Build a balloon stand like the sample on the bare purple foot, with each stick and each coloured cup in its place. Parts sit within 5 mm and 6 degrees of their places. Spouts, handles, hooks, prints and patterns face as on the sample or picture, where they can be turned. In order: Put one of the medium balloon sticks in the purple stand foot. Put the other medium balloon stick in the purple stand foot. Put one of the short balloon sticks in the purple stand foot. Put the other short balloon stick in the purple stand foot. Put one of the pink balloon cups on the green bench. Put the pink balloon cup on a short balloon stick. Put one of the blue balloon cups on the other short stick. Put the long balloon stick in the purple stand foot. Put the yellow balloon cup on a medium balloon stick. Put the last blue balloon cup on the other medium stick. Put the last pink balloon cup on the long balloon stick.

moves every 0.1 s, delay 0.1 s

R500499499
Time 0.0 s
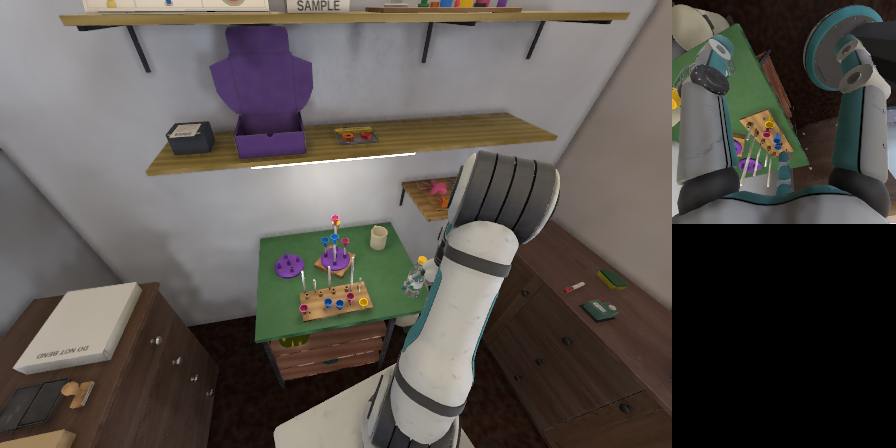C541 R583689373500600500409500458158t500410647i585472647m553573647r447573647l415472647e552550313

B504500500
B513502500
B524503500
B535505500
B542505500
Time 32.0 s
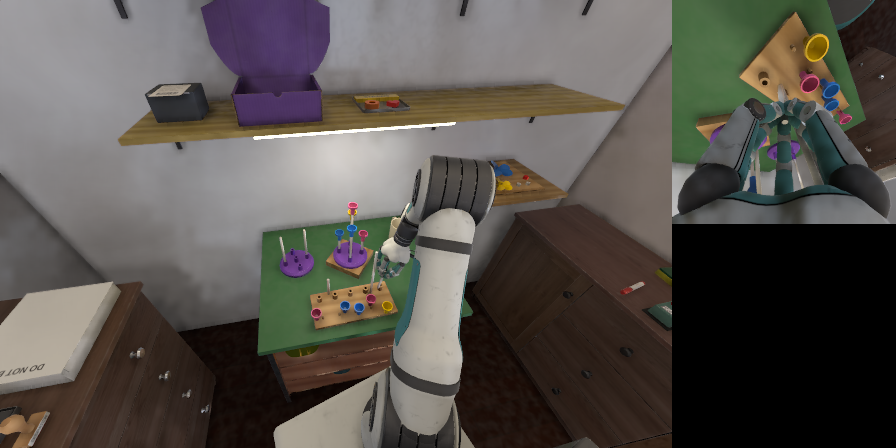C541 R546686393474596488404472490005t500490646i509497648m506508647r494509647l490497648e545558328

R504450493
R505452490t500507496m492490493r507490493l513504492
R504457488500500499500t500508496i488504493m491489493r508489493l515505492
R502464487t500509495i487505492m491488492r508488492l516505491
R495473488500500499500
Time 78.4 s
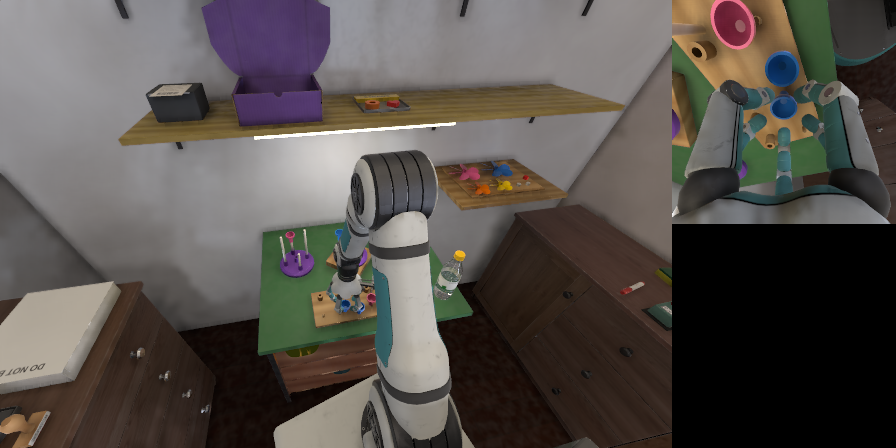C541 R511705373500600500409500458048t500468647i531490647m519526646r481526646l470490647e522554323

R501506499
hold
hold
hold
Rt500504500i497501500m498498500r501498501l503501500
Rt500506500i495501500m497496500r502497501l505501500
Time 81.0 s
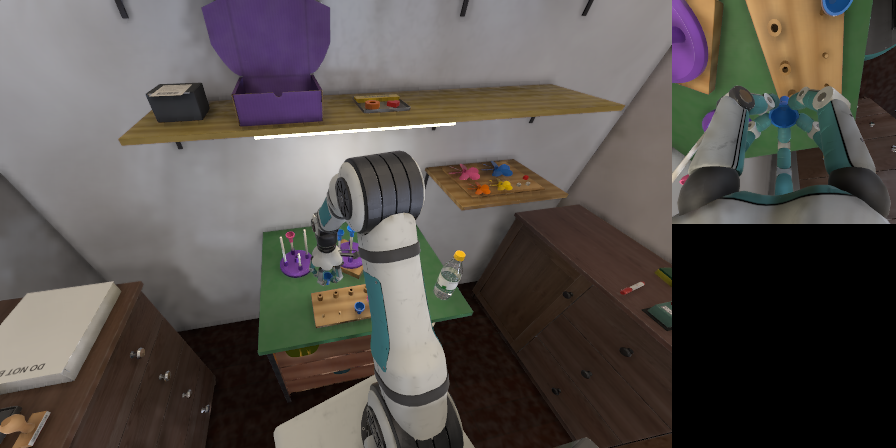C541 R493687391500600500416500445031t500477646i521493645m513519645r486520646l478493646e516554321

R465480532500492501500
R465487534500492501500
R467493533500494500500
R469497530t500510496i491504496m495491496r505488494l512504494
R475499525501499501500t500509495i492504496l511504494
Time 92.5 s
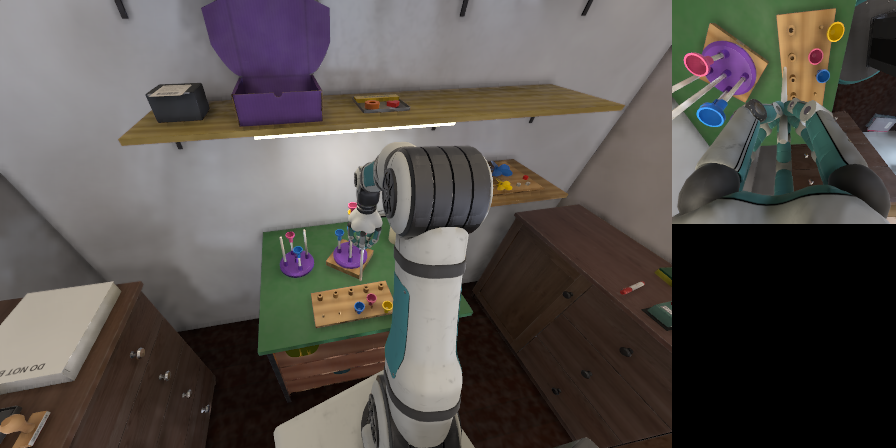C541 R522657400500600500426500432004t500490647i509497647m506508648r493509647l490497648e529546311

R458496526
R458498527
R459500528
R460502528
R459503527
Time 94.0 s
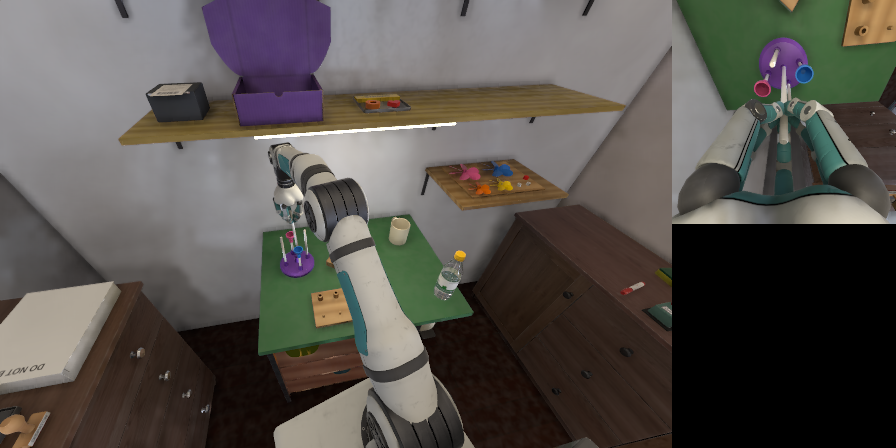C541 R460656430500600500426500432004t500491647i509497647m506508648r493509647l490497647e503576339

R501502500
hold
hold
hold
hold
hold
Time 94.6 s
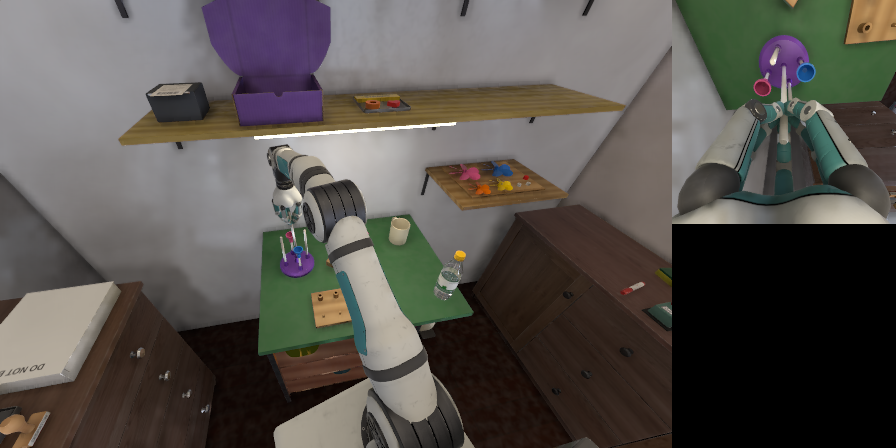C541 R460658431500600500426500432004t500491647i509497647m506508648r493509647l490497647e502576339

R499502499
R498504499
R497506499
R498508500i487506492m489489491r509489491l514506492
R501509500
R504508500
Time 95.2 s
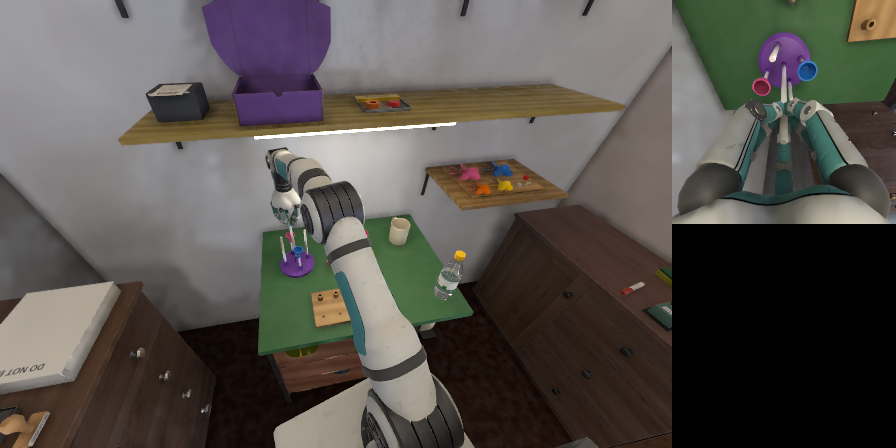C541 R458661431500600500426500432004t500491647i509497647m506508648r494509647l490497647e501578340

R506507500
R506511499
R505514499
R503515499
R502515499
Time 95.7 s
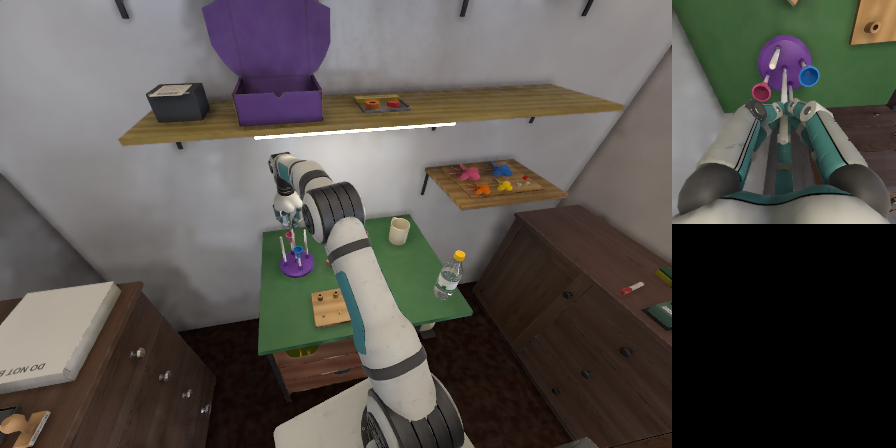C541 R459664431500600500426500432004t500491647i509497647m506508648r494509647l490497648e501578341

R501515498
R501514498
R501512498
R502511498t499508495r509489492
Rt500509495i487504492m490486491r508489493l515504491
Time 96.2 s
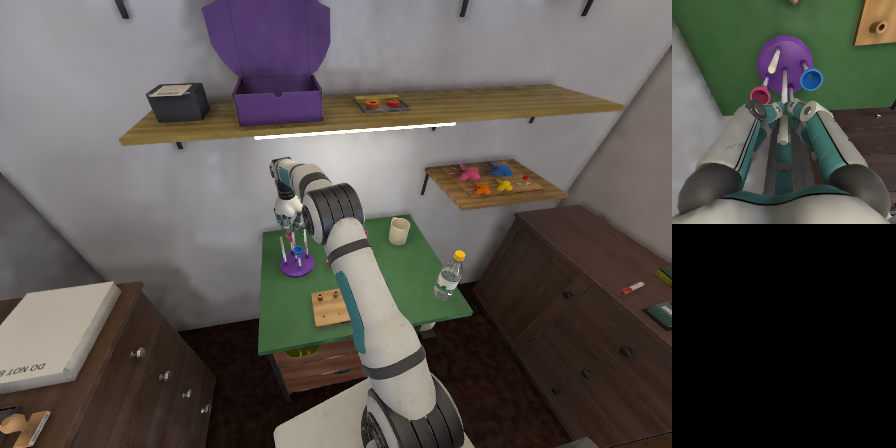C541 R459668432500600501426500432004t500491646i509497647m506508648r494509646l490497648e501579342

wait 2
R502508499t500505498i493502496m495493496r504494497l507503496
R502506499t500501500i500501500m499500500r500501500l500501500
R502504498t500500499i501500500m500501500l499500500
R502502498t500499500r500501500
R501498498t500499499i501500499m500500499r500500499l500500499
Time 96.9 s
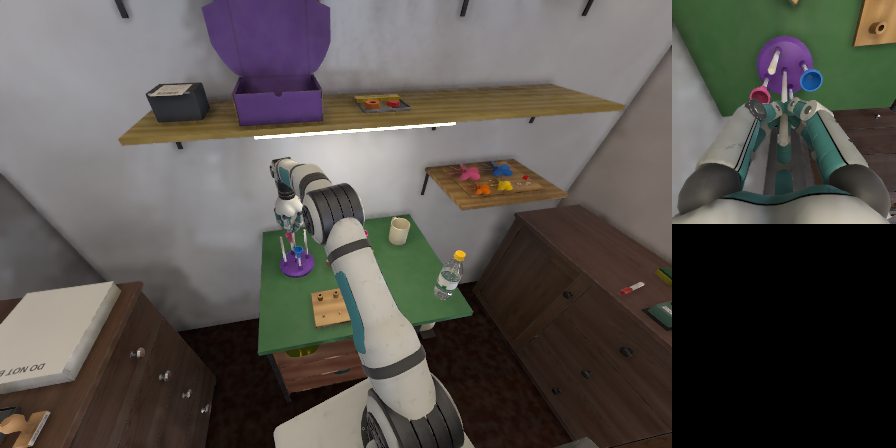C541 R460668431500600500426500432007t500490647i510497648m507509649r493510647l489497648e501579342

R501494498t500499500m500501499r499501500l499500500
R501491498t500495499i505499499m502504498r497504499l495498499
R501488499501500500500t500491500i508498500m505507499r495506500l491497499
R501486499505500501500t500489500i510497500m506508499r494508500l490497499
R502485498509500502500t500489500i511496500m507509500r493509500l490496500
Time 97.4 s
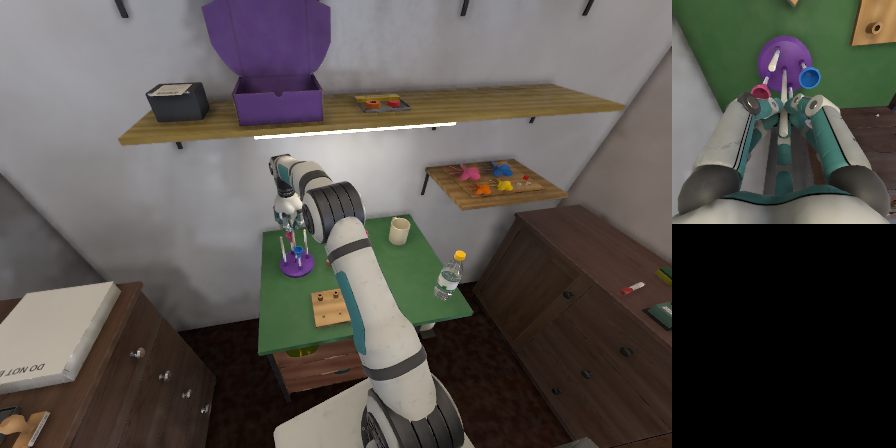C541 R460665431500600502426501432019t500483646i516495647m510514647r490514646l483495647e502578340

R502485497512500502500t500489500i511496500m507509500r493510500l490496500
R502485498514500503500t500490500i510496500m507509500r494509500l491497500
R501487498514500503500t500494500r496506500l493498500
R501488498512500502500t500497500r498502500
R501489498508500502500m501501500
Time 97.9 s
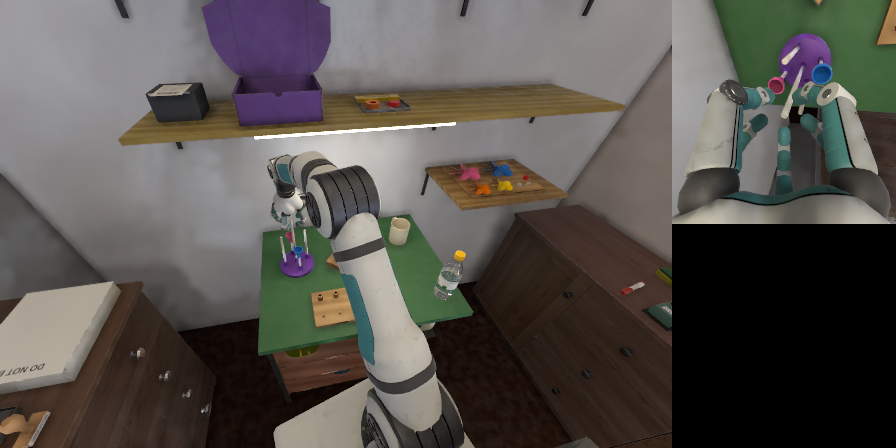C541 R460657431495597525426513434047t500469646i529490647m518525647r481526646l471490647e505564330

R502490498506500501500i501500500
R506492494
R510493488
R519493479499500500500
R526494472498500500500
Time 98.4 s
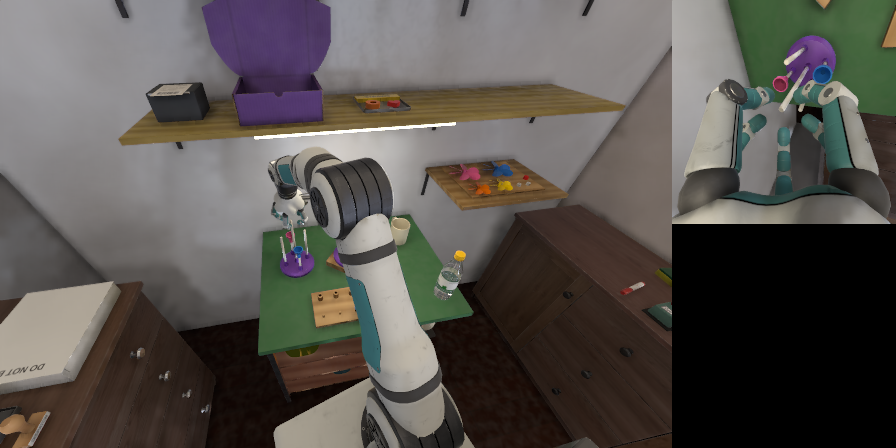C541 R463653427494595532426517435048t500468646i530490647m519526647r481526646l470490647e508558323

R534497468497500500500
R539501467496500500500
R542506469495500499500
R544511472495500499500
R544517476495500499500
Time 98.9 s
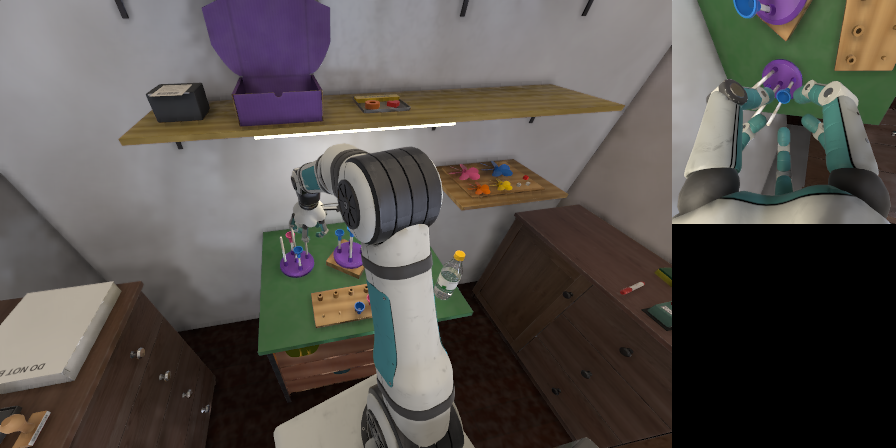C541 R482654410495596526426514434048t500468646i530490647m519526647r481526646l470490647e517548311

R544520478495500499500
R544522479495500498500
R543524479495500498500
R541525479494500499500
R540526479494500499500
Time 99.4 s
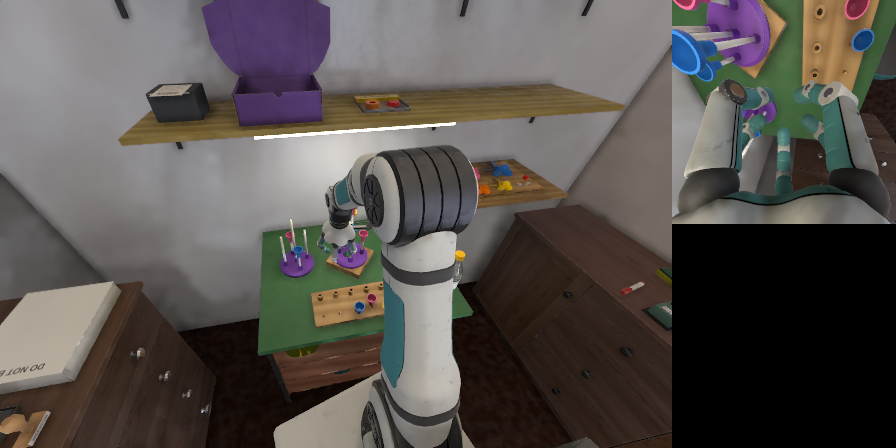C541 R505666398497599517426509433048t500468646i530490647m519526647r481526646l470490647e525545307

R539528479495500498500
R539528478495500498500
R539529477495500499500
R538529477496500499500
R537529477496501499500
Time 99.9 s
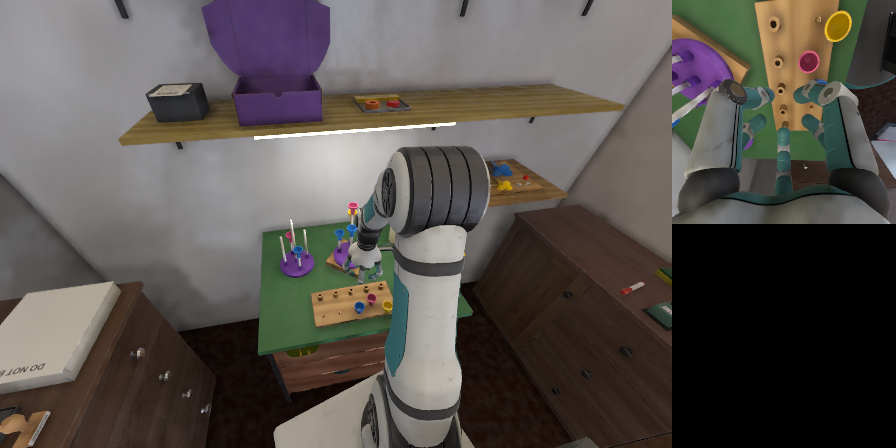C541 R527683386498600507427503432048t500468646i530490647m519526647r481526646l470490647e530546311

R536528477496500499500
R533526479497500499500
R528523481498500499500
R523519484498500499500
R518514487
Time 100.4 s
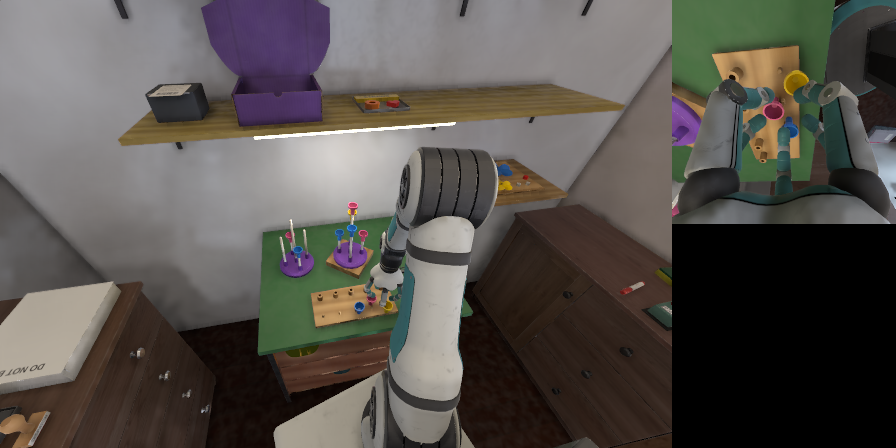C541 R544697375499600501426500432048t500468646i530490647m519526647r481526646l470490647e537550317

R512509491
R507506494
hold
R501500499
hold
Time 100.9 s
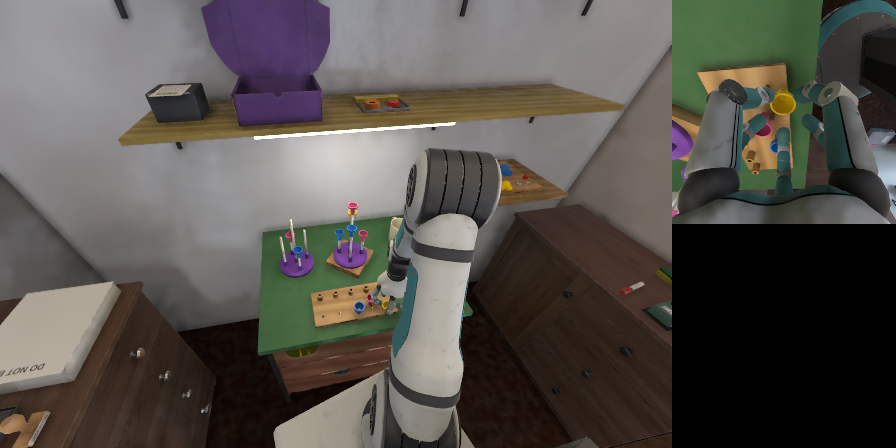C541 R549701372500600500426500432048t500468646i530490647m519526647r481526646l470490647e540552320

hold
R500503500
R500507500
R501511499
R501513499
R500510499
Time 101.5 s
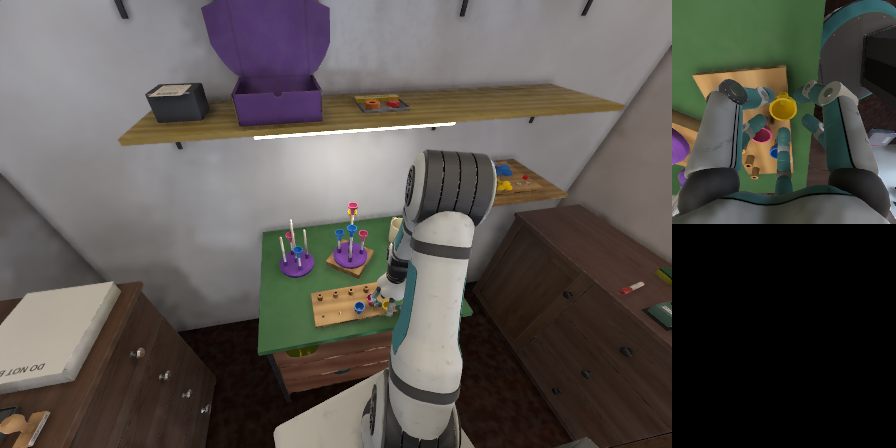C541 R549705372500600500426500432048t500468646i530490647m519526647r481526646l470490647e541553322

R500506499
R500502499
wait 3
Rt500501500i498501500m499499500r501499500l502501500
Rt500505500i495502500m497496500r503496500l505502500
hold
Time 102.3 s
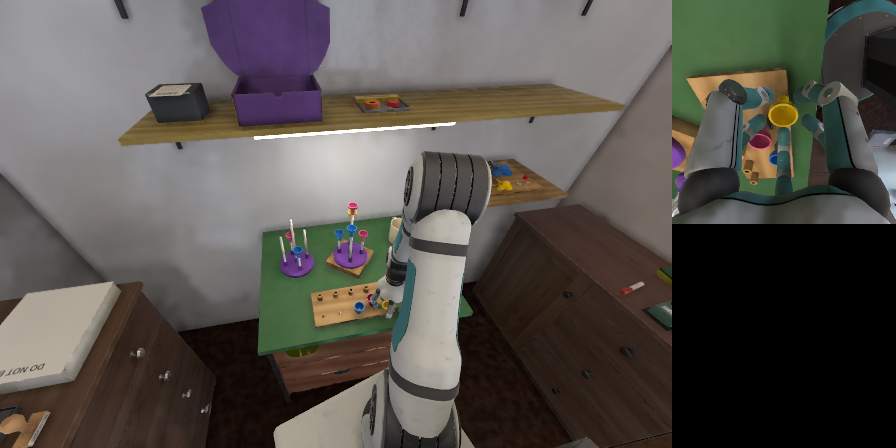C541 R549708372500600500426500432047t500469646i530491647m519526647r481525646l470490647e541555325

Rt500505500i495501500m497496500r503496500l505501500
Rt500505500i495501500m497496500r503496500l505501500
Rt500501499i498500499m499499499r501499499l502500499
Rt500505498i493502497m495494497r504494497l507502497
Rt500509496i488504494m492489494r508489494l513504494
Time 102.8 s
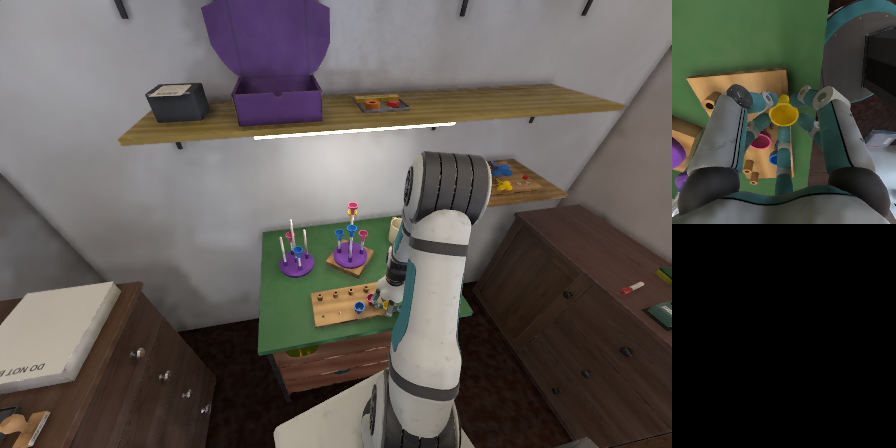C541 R549708372500600500426500432035t500475646i523492646m515521646r485521646l476492646e541555325

hold
R500494499m494491495l511504495
R500489499t500507497r505491496
R500483499
R500480499
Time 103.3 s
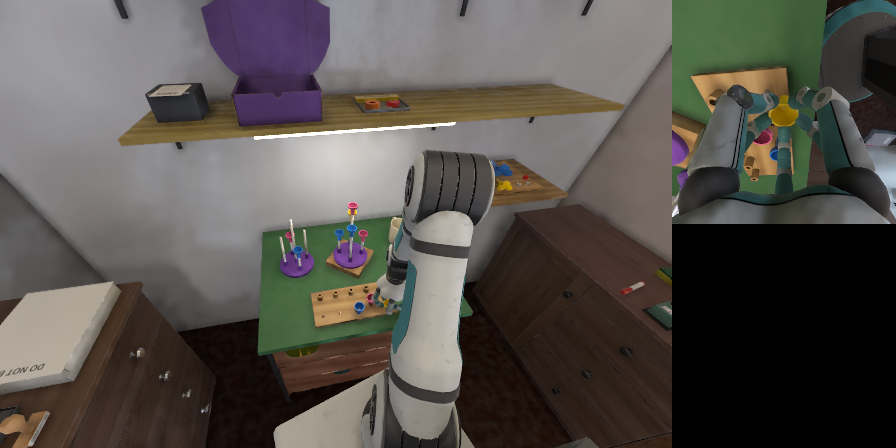C541 R549705372500600500426500432031t500476646i521492645m513518645r486520646l478493646e541554323

R497481501500501500500
R491484502
R482482506500503500500
R474478509500505500500
R465474511499506500500
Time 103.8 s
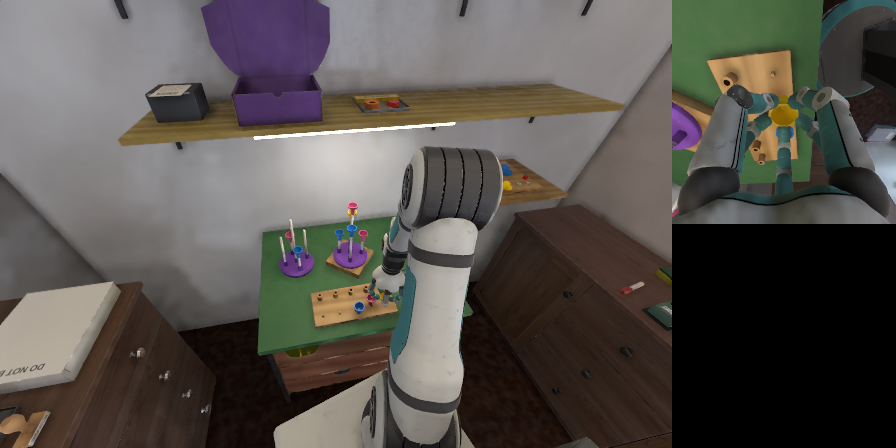C541 R543694374500600500424500435031t500476646i521492645m513518645r486520646l478493646e537549316

R460472513500508500500
R458472514500510500500i490505495m494491495r505489494l512504494
R457473514500511501500t500509496i488505494m493489494r506488494l514504493
R457474515500511501500t500510495i486506493m492488493r507486493l515505492
R456475516500512501500i486506492m492487492r508486492l516505491
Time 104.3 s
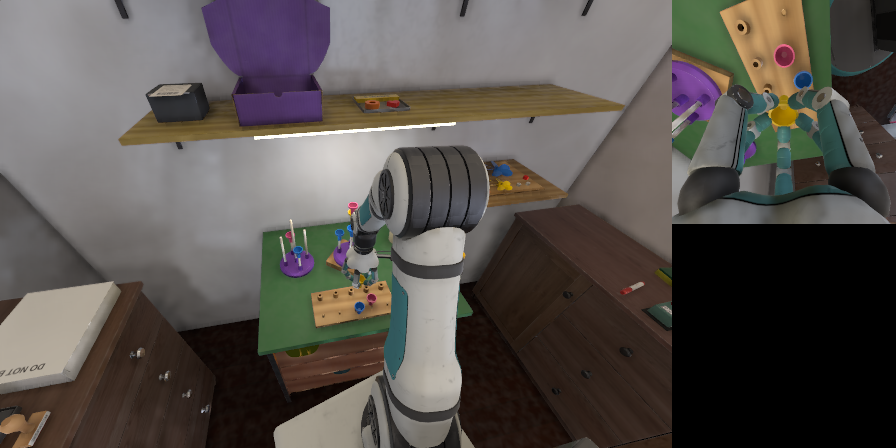C541 R520680382501600500414501449030t500477646i521493645m513518645r486519646l478492646e529546310

R456477516500513501500
R456478516500513501500t500510495
R455479516500513501500
R455480517500514500500t500509496i488505494m493489494r507488494l514505493
R455481518500514500500t500508497i490504495m494490495r505489495l512504494
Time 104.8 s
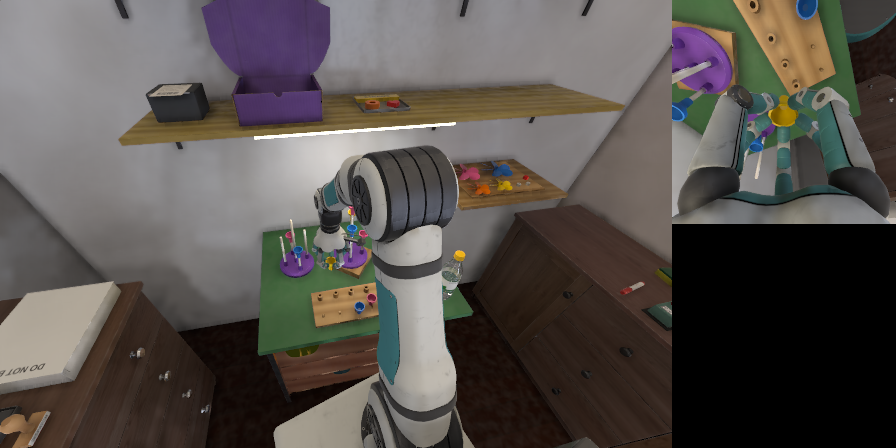C541 R495668391500600500404500472030t500477645i521493645m513518645r486519645l478492646e522547310

R455482518500513501500t500509496i488505494m493489494r506488494l514505493
R456483519500513501500t500508497i490505495m494490495r505489495l513504494
R456484520500513501500t500507497i491504496m496491496r504491496l511504495
R455486522500512501500
R456488524501511501500
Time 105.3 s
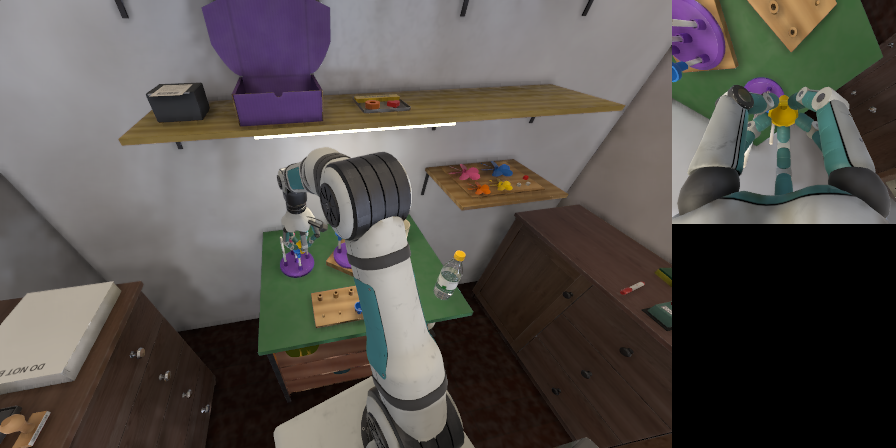C541 R470658402501600499400501497031t500476646i521493645m513518645r486519646l478492646e512553318

R458491528501511501500t500508495i489504494m494490494r506489494l513505493
R462494531500510500500t500508496i490504495m495490495r505490495l512504494
R470501532500508500500t500509496i488505494m494489494r506488494l514505493
R479507532501506501500t500510495i487505493m493488493r507487493l515505492
R489510528501504501500t500511495i486506492m492487492r508486492l516506491
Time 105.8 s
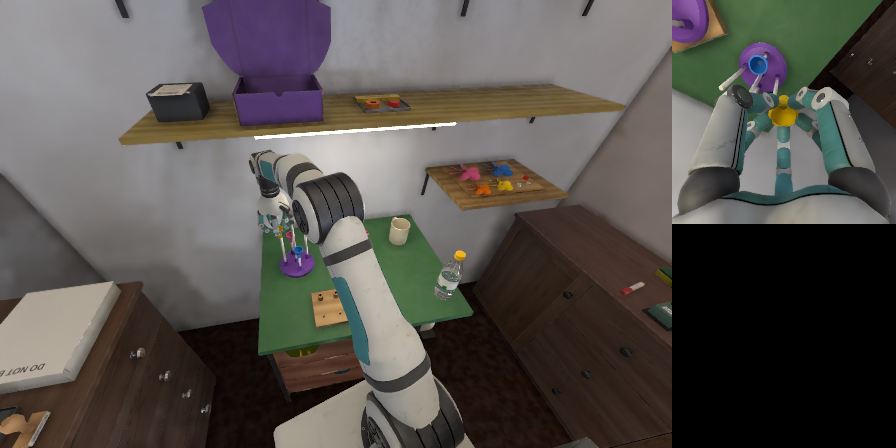C541 R449657418501600499401501515030t500477646i521493645m513518645r486519646l478492646e500568331

R497511521501503501500t500509495i488505493m493488493r507487493l514505492
R501510513501502501500t500508497i490504495m495490495r505489495l513504494
R502508507t500507497i492504496m496491496r504490496l511504495
R502505502
R502503500
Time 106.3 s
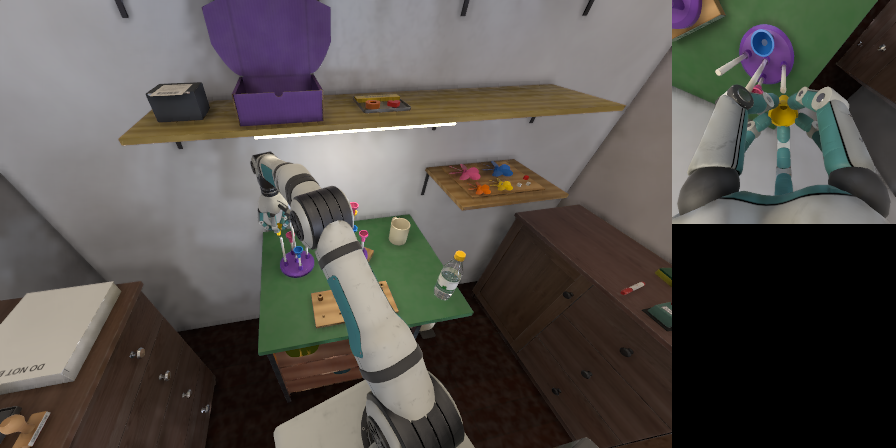C541 R447662427500600500402500520031t500476646i521493645m513518645r485519646l477492646e496580339

hold
hold
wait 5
R502500499
R503501498
R504502497
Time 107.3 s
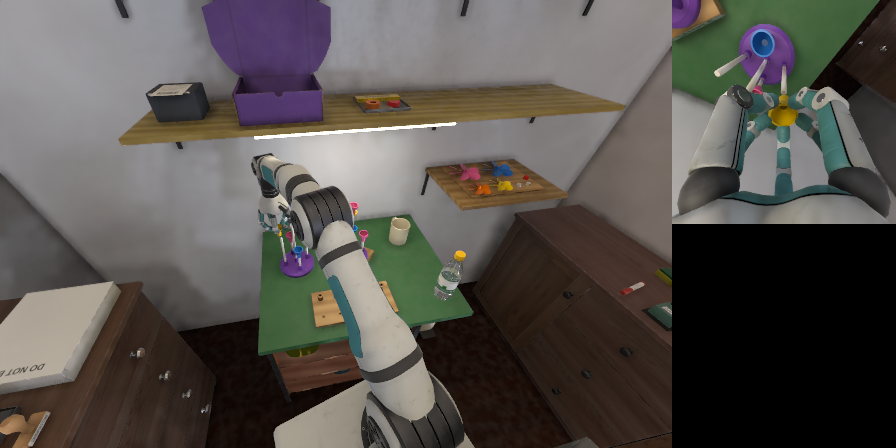C541 R447663427500600500402500519031t500476646i521493645m513518645r485519646l477492646e496580339

R504502496
R504503497
R503503498
R502504499
R501504499
